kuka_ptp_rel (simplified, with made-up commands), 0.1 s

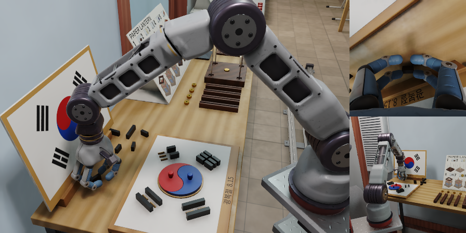R joints 28 39 87 0 54 -46, 869 -295 14, 0 0 -100, 95 31 0, 13, tips 18 -17 129, 18 13 128, -18 19 131, -18 -19 131. Torso joints 248. Base. Camera 1004 362 666, -41 -72 -57, -87 49 0

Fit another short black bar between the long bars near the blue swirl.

PTP_REL {A1 -0.10, A2 -0.44, A3 -0.01, A4 0.00, A5 0.46, A6 0.10}
GRIP(12.0)
